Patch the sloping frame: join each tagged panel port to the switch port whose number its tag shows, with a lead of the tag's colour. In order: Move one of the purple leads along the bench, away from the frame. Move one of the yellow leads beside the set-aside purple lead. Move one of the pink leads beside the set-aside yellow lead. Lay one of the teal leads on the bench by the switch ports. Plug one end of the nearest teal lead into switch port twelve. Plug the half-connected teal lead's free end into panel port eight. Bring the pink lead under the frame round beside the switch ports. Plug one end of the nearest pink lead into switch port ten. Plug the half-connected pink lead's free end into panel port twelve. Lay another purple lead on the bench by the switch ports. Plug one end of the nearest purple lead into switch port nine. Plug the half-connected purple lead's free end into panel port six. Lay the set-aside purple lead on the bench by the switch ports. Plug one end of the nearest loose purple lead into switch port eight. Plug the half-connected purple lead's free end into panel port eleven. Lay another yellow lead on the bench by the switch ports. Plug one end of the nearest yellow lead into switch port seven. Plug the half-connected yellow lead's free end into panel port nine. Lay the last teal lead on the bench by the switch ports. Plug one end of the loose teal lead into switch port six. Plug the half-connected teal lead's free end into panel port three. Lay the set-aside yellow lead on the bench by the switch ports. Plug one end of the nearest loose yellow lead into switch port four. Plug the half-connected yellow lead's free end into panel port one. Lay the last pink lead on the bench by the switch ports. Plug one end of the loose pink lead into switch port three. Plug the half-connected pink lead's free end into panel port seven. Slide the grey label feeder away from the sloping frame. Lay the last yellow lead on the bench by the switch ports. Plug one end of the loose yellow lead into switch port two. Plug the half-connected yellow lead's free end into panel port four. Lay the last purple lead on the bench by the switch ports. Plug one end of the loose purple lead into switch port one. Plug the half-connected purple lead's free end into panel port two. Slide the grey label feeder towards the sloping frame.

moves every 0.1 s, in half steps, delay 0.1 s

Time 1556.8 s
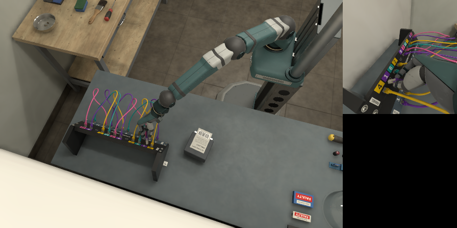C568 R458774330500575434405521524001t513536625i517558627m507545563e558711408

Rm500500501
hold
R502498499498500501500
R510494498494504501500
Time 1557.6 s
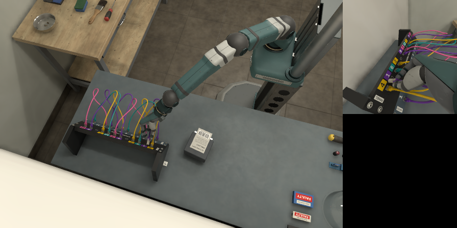C568 R461772329497570429406523527002t514535625i516558626m507545563e561704408

R504504505479520492500
R503506505479520492500
R501506506478520491500
R500508509480520490500
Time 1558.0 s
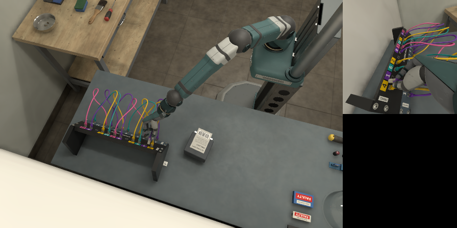C568 R462772329490560420412532535002t514535625i516558626m507545563e562700409

R498510510481518491500
R498512510483516492500
R500510509486514493500
R498506505
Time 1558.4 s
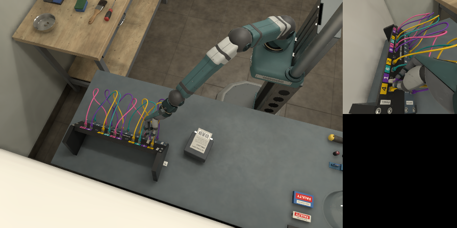C568 R462773331482549415420543542002t514535625i516558626m507545563e562700409

hold
hold
hold
R497502504503496505500
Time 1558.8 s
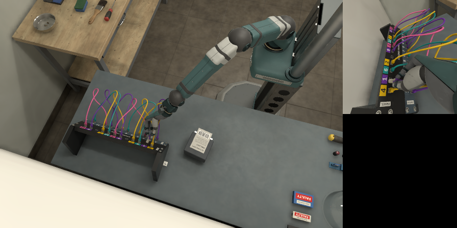C568 R461774331480546414422545543002t514535625i516558626m507545563e562700410

R492506506508492512500
R489508505511488515500
R488506503511488515500
R492502502512488512500
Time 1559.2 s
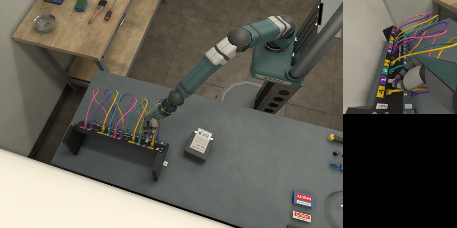C568 R460775332481549415417538540002t514535625i516558626m507545563e561701410

R495496498513488509500
R497496495513488509500
R497498495513488509500
R497498495511488510500
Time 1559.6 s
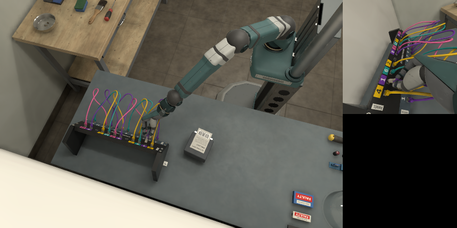C568 R459775332484555418411528536002t514535625i516558626m507545563e560702410

R498496496511490508500
R501498497506494504500
hold
hold
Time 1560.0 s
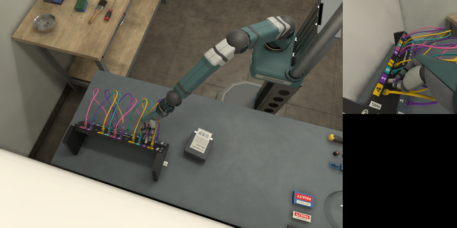C568 R459775331487560421407521531002t514535625i516558626m507545563e560703410

hold
R499502498502498499500
R500502496504498498500
R500504496504498498500
R498502496504498498500
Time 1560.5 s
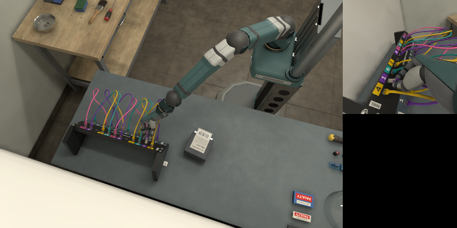C568 R459776331488561422407521531002t514535625i516558626m507545563e560704409

R496502497
R496502497
hold
hold
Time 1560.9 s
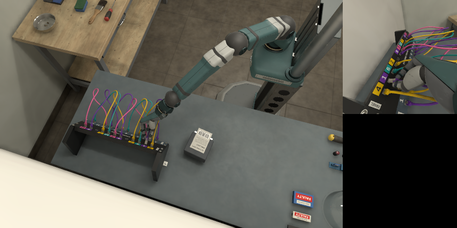C568 R458776330489563423407521531002t514535625i516558626m507545563e560705409

hold
hold
hold
R501502497
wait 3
R501502497
R500504496
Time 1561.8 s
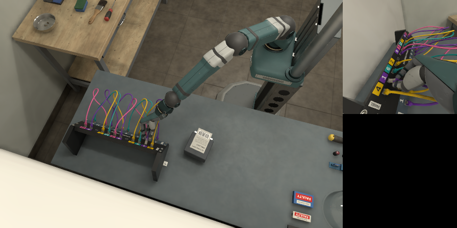C568 R458777330489563423407521531002t514535625i516558626m507545563e559706409

hold
R500502496
R500504496t502512496i502487496
Rt502514496i502486495
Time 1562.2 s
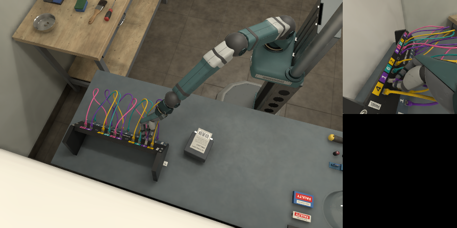C568 R458777330489563423407521531002t514535625i516558626m507545563e559706409

R500504496t502515495i502484494m500500499
Rt502516495i503482494
Rt502518494i503481493
Rt503519493i504480492
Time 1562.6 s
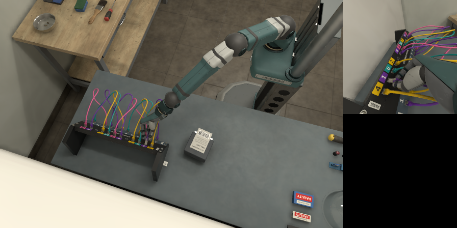C568 R458777330489563423407521531001t514535625i516558626m507545563e559707409

hold
hold
R499502494
hold
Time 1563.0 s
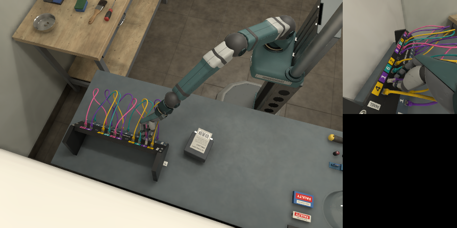C568 R458778330489563423407521531000t514536625i521557627m507545563e559707409

hold
hold
R503500496
hold
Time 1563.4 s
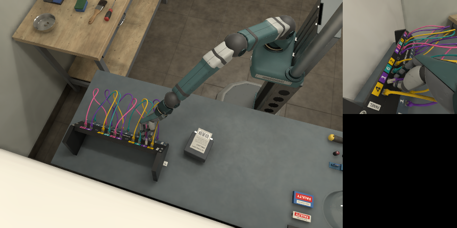C568 R458778330489562423407521531000t513536624i521557627m507545563e559707409

R501498497
R500498500
hold
R499498498
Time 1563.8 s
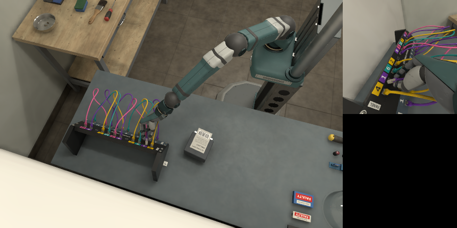C568 R458777330489563423407521531000t513536624i521557627m507545563e559707409

R499498498t504513496i497486494
Rt503509498i496490497
hold
Rt503511497i500487496
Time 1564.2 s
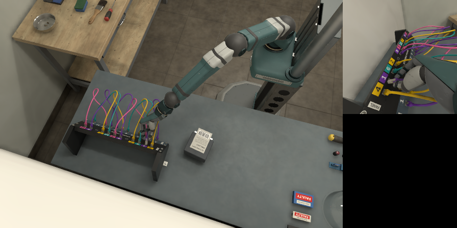C568 R458777330489563423407521531000t513536624i519557627m507545563e559707409

Rt503511497i502488496
Ri502488496
Rm500500501
R501500502499500498500
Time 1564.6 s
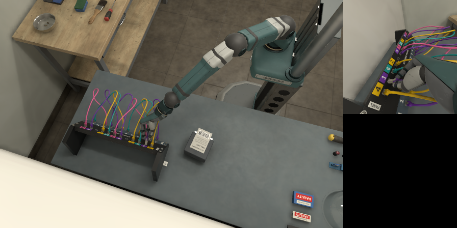C568 R458777330489563423407521531001t514535625i516557627m507545562e559707409

R500498504
R500496504499502498500
R500496504
hold
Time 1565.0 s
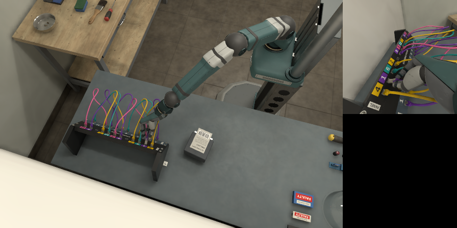C568 R458777330489563423408522531001t514535625i516558627m507545563e559706409

R501498502
R501498502499500498500
hold
R500500500
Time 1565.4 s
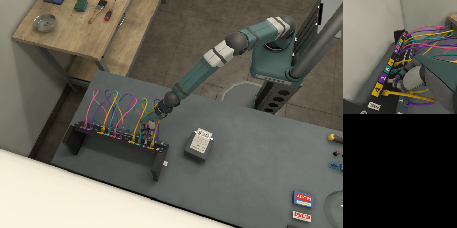C568 R458777331489563423408522531001t514535625i516558627m507545563e559706409

hold
hold
R500502500
R499502498
R499502498
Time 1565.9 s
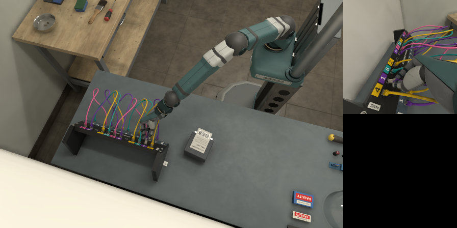C568 R458777331489563423408523532001t514535625i516558627m507545563e559706409

R499502498
R498504496
R498504496
Ri502487496
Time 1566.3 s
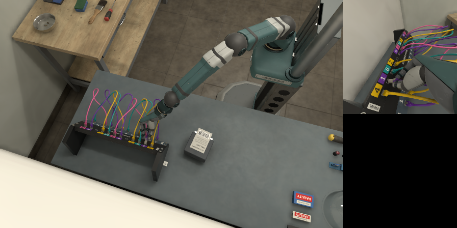C568 R457777331489562423408523532002t514535625i516558627m507545563e559707409

R500502496t502513496i502486495
Rt502515495i503484494
R500504496t502517495i503482494
Rt502518494i503481493m500500499
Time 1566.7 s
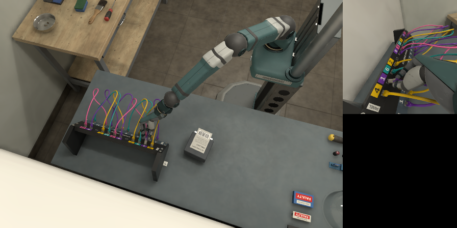C568 R457777331489562423408523532001t514535625i517557627m507545563e559707409

Rt502520493i502480492
hold
hold
hold
R502500495
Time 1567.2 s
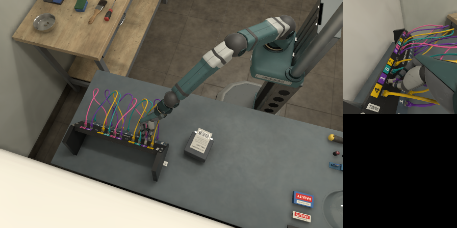C568 R457777331489562423408523532001t514535625i516557627m507545562e559707409

hold
hold
R502502495
hold
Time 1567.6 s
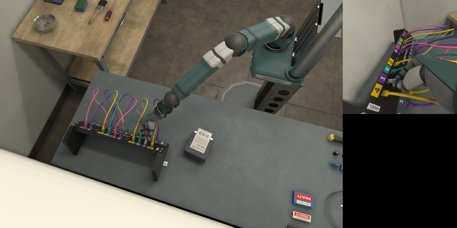C568 R457777331489562423408523532001t514535625i516557627m507545562e559707409

hold
R502502495
hold
hold
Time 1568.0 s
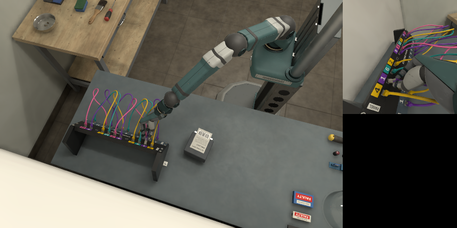C568 R457777331489562423408523532001t514535625i516557627m507545562e559707409

hold
hold
R504502494
hold
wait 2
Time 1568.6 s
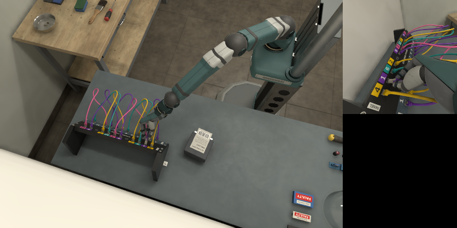C568 R458777330489562423408523532001t514535625i516557627m507545562e559707409

hold
hold
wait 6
R501500497
R499500498
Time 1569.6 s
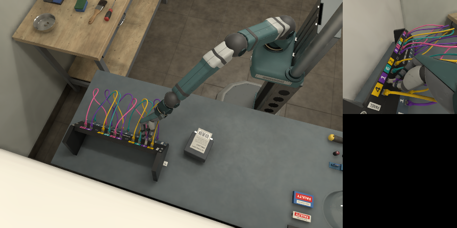C568 R458777330489562423408523532001t514535625i516557627m507545562e559707409

hold
R499502498
hold
R498502496
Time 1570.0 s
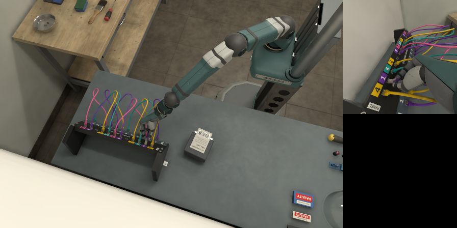C568 R457778330489562423408523532001t514535625i516557627m507545562e559707409

hold
hold
R500502496
R500504496
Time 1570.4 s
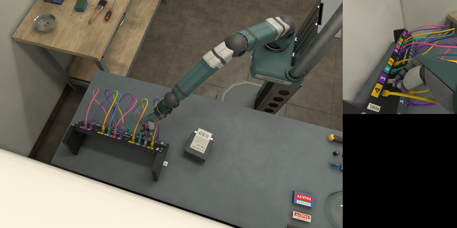C568 R457778330489562423408523532001t514535625i516557627m507545562e559708409

hold
hold
R500502496
hold
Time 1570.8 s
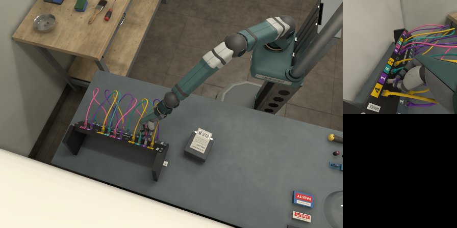C568 R457778330489562423408523532001t513535625i516557627m507545562e559708409

hold
R499500494506494499500
R497498495513490499500
R497498493514490498500
